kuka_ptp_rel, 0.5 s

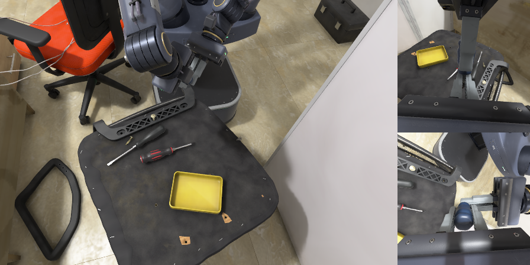R joints -6 42 -13 72 13 91 132, 485 -168 777, -40 41 -82, -56 60 57, 30. L joints -19 47 23 114 33 -26 119, 467 -149 747, 56 -59 -57, -73 -69 0, 5. Torso joints 296. Camera 943 -277 1275, -48 17 -86, 25 97 6

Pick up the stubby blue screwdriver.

R: PTP_REL {A1 0.00, A2 0.06, A3 0.04, A4 -0.09, A5 -0.09, A6 0.14, A7 -0.16}
R: GRIP(0.0)
L: PTP_REL {A1 0.33, A2 -1.82, A3 0.32, A4 1.70, A5 0.35, A6 0.13, A7 0.16}
L: GRIP(26.4)
